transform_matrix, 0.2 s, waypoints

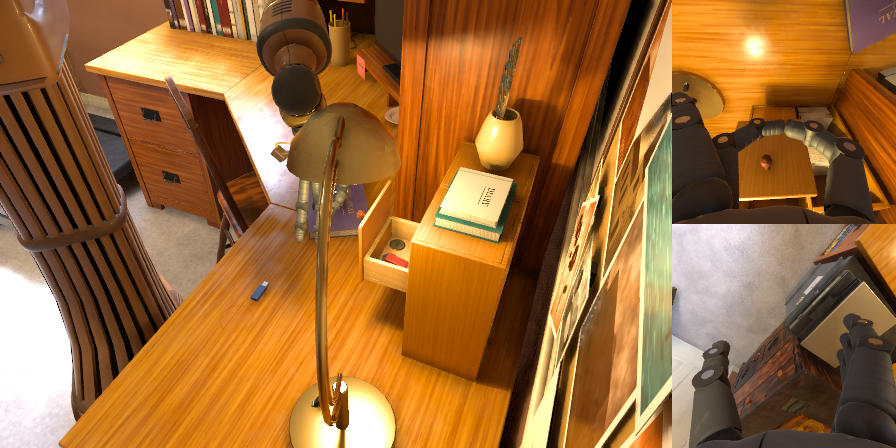R 699 -237 355, 0 0 -100, 0 100 0, 126, tips 0 -75 145, 23 74 147, 0 74 147, -23 74 147. L 414 577 236, 13 21 -97, -67 74 7, 0, tips 0 9 130, 23 -99 132, 0 -6 131, -23 -102 129. Camera 1078 364 816, -71 22 -67, 33 94 -4
right matrix: -1.000 0.000 -0.001 0.699 0.000 1.000 -0.001 -0.237 0.001 -0.001 -1.000 0.355; gripper: 0.126; thumb: 0.000 -0.075 0.145; index: 0.023 0.074 0.147; middle: 0.000 0.074 0.147; ring: -0.023 0.074 0.147
left matrix: -0.734 -0.666 0.133 0.414 -0.636 0.742 0.211 0.577 -0.239 0.070 -0.968 0.236; gripper: 0.000; thumb: 0.000 0.009 0.130; index: 0.023 -0.099 0.132; middle: 0.000 -0.006 0.131; ring: -0.023 -0.102 0.129

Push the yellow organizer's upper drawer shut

right matrix: -1.000 0.001 0.000 0.699 0.001 1.000 -0.001 -0.237 0.000 -0.001 -1.000 0.354
left matrix: -0.685 -0.680 0.260 0.426 -0.617 0.732 0.289 0.567 -0.387 0.038 -0.921 0.232; thumb: 0.000 0.008 0.128; index: 0.023 -0.098 0.132; middle: 0.000 -0.002 0.129; ring: -0.023 -0.098 0.132
